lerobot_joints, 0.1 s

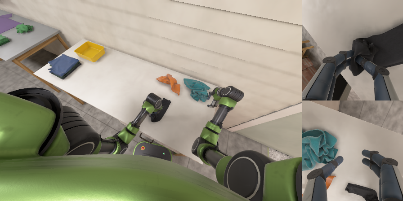R joints 19 12 107 17 -82 156, 560 -349 946, 0 0 -100, -99 -15 0, 45, tips 0 -32 145, 12 31 147, -12 31 147. L joints -26 -4 112 10 -93 148, 389 79 861, -18 31 -93, 47 -80 -36, 1, tips 0 14 145, 12 -5 147, -12 -5 147. Torso joints 658. Base. Camera 97 14 1645, 47 11 -88, 22 -97 0
{"right_j1.pos": 18.6, "right_j2.pos": 11.6, "right_j3.pos": 107.0, "right_j4.pos": 17.0, "right_j5.pos": -82.0, "right_j6.pos": 156.1, "right_grip.pos": 36, "right_thumb_x.pos": 0.0, "right_thumb_y.pos": -31.6, "right_thumb_z.pos": 145.4, "right_index_x.pos": 11.5, "right_index_y.pos": 30.6, "right_index_z.pos": 147.0, "right_middle_x.pos": -11.5, "right_middle_y.pos": 30.5, "right_middle_z.pos": 146.8, "left_j1.pos": -26.1, "left_j2.pos": -3.7, "left_j3.pos": 112.1, "left_j4.pos": 10.3, "left_j5.pos": -92.5, "left_j6.pos": 148.3, "left_grip.pos": 1, "left_thumb_x.pos": 0.0, "left_thumb_y.pos": 13.7, "left_thumb_z.pos": 145.0, "left_index_x.pos": 11.5, "left_index_y.pos": -4.6, "left_index_z.pos": 146.9, "left_middle_x.pos": -11.5, "left_middle_y.pos": -4.8, "left_middle_z.pos": 147.0, "t1.pos": 657.7, "forward.pos": 0.0, "left.pos": 0.0, "turn_left.pos": 0.0}

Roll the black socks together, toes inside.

{"right_j1.pos": 18.6, "right_j2.pos": 11.5, "right_j3.pos": 107.0, "right_j4.pos": 17.1, "right_j5.pos": -82.1, "right_j6.pos": 156.1, "right_grip.pos": 36, "right_thumb_x.pos": 0.0, "right_thumb_y.pos": -32.0, "right_thumb_z.pos": 145.9, "right_index_x.pos": 11.5, "right_index_y.pos": 30.3, "right_index_z.pos": 147.1, "right_middle_x.pos": -11.5, "right_middle_y.pos": 30.5, "right_middle_z.pos": 147.0, "left_j1.pos": -29.2, "left_j2.pos": 2.4, "left_j3.pos": 104.6, "left_j4.pos": 4.5, "left_j5.pos": -98.3, "left_j6.pos": 154.3, "left_grip.pos": 0, "left_thumb_x.pos": 0.0, "left_thumb_y.pos": 2.6, "left_thumb_z.pos": 140.6, "left_index_x.pos": 11.5, "left_index_y.pos": 4.1, "left_index_z.pos": 143.2, "left_middle_x.pos": -11.5, "left_middle_y.pos": 4.9, "left_middle_z.pos": 142.6, "t1.pos": 657.8, "forward.pos": 0.0, "left.pos": -0.1, "turn_left.pos": 0.0}
